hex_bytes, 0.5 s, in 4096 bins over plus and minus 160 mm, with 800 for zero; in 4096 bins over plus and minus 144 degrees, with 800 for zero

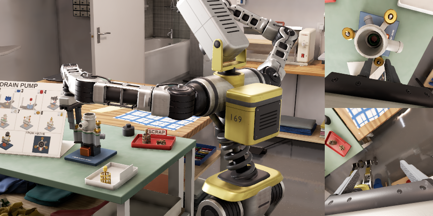R 256 345 2044, 0 100 0, 74 0 68, 110. L -334 570 1760, 5 100 -1, -46 2 -89, 32. Base. Camera 704, 0 27 96, 100 0 0

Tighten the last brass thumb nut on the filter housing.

8008008008008008000008027FF72F7FE800496B7D800800800
